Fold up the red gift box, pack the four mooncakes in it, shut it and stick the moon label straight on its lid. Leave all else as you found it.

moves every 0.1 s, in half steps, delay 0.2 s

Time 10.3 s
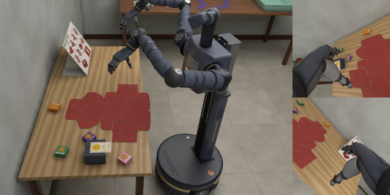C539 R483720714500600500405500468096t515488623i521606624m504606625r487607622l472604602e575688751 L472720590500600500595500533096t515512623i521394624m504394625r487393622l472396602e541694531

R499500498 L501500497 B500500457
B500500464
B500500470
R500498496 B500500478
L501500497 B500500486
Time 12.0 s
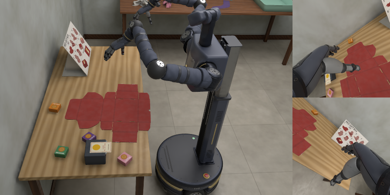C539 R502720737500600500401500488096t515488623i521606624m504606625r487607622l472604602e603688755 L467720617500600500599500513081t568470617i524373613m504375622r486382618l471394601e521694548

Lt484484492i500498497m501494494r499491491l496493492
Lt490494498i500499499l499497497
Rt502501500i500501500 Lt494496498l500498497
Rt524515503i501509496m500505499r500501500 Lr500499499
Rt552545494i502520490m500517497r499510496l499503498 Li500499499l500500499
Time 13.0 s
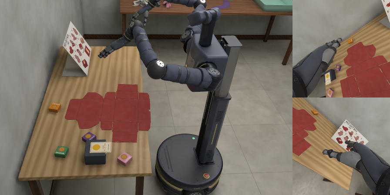C539 R502720737500600500401500488062t580561599i526639603m504638615r485628613l468608600e603688755 L467720617500600500599500513030t557397574i527357598m505346602r482355598l460378585e521694548

Rt490506498i500501499l499503496 Lt499499500i500498497
Li500498497
L499502498500502500500
Rt499501498i500501499 L496504498499506498500e496512498
L492508498500512496500e493524497
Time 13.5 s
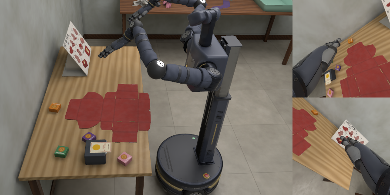C539 R502720737500600500401500488031t556603576i527644596m504653602r483645598l461621588e603688755 L467720617500600500599500513028t555396574i526359600m505346602r482355598l460378585e521694548

L486512497500518496500e491536496
L481518493499524494500e488548496
L477522486499528494500e489556493
Ri500500499 L473530479500530493500e490564492
L467538469500532493500e492574491
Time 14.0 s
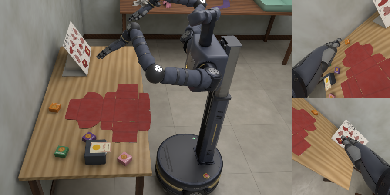C539 R502720737500600500401500488030t555604574i527645596m504653602r483645598l461621587e603688755 L464722616504600499600496499028t555396574i526359600m505346602r482355598l460378585e519702547

L464548461500534496500e495588491
Ri500501498 L461560452500536496500e500594493
Ri500501498 L460574440500536496500e505594492
L462584432498534497500e513592490
L466598422496532498500e520594490
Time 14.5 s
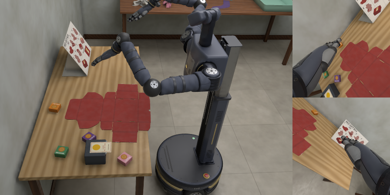C539 R502720737500600500401500488029t555604574i526642599m504653602r483645598l460622587e603688755 L456734607509600497594490468028t555396574i526359600m505346602r482355598l460378585e517723545

L473608418496530498500e525594494
L482618414496528498500e530592495
L493622413496526498500e535586492
L503624414495524496500e537578496
L510620418495524496500e537570498
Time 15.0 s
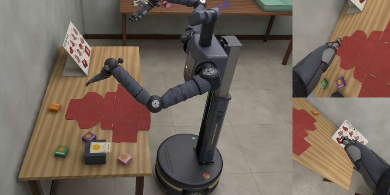C539 R502720737500600500401500488029t555604574i526641600m504653602r483645598l460622587e603688755 L448758588511599493582487445028t555396574i526359600m505346602r482355598l460378585e523748543

Rl500502497 L519612427495522496500e537562498
L524602436495518496500e536552497
L525588445496514498500e532544499
Rl499502498 L522570456496510498500e526532500
L519550470498508497500e519522500
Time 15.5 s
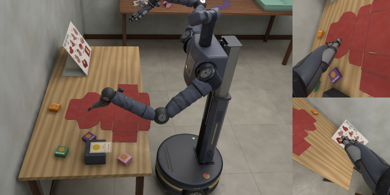C539 R502720737500600500401500488029t555604574i526641600m504653602r483645598l461622587e603688755 L451793565513598486567482428028t555396574i526359600m505346602r482355598l460378585e532766542

L513528483e511512498
Rl500501498 L506512494e504506500
Rl500500499 L500502500498502501500
Rl500499501
Rl500499501 L500498500500500500500
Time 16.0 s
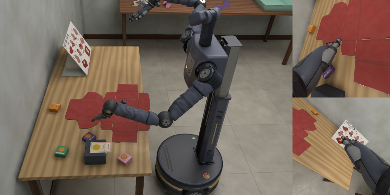C539 R502720737500600500401500488029t555604574i526641600m504653602r483645598l460624585e603688755 L455805557513598484562479424028t555396574i526359600m505346602r482355598l460378585e537772542

hold
R499502498
R494506499502498499500
R489514497503494498500
R481522495503490498500e472520515
R474530492504486495500e459528521
